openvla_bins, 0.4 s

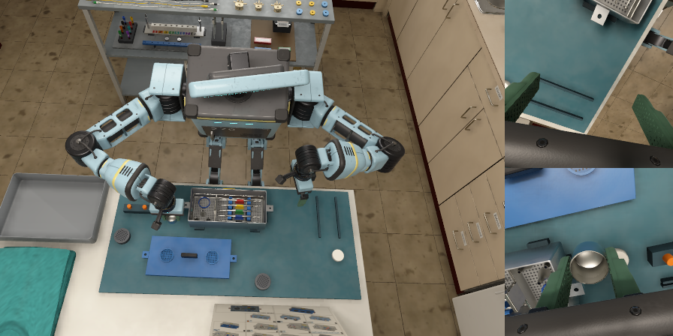R -298 182 1292, -5 49 87, -100 -4 -4, 39. L 160 74 1259, -6 48 87, -18 -87 47, 110. Base. Camera 1358, 5 -48 -88

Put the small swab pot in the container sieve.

179 84 151 128 128 128 80 128 128 128 128 128 128 254 128 128 128
